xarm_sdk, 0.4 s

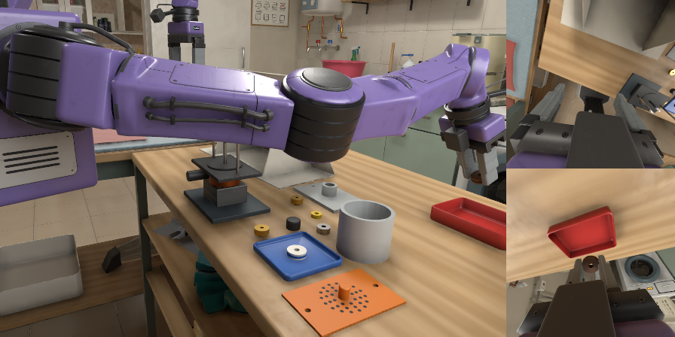R 701 -509 113, 42 -18 -89, 37 93 -1, 30. L 490 145 259, 0 0 -100, 0 -100 0, 94. Base. Camera -65 -711 328, 65 70 -31, 74 -68 2
right.set_servo_cartesian([701.4, -509.5, 112.8, -179.3, 27.2, 158.8])
right.set_gripper_position(267)
left.set_servo_cartesian([490.4, 145.3, 258.8, -180.0, -0.1, 0.0])
left.set_gripper_position(850)
base.move(0.0, 0.0, 0.0)

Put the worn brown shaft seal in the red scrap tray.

right.set_servo_cartesian([712.3, -521.8, 90.1, -179.8, 29.9, 156.8])
right.set_gripper_position(0)
left.set_servo_cartesian([490.2, 145.6, 258.8, -180.0, 0.0, 0.0])
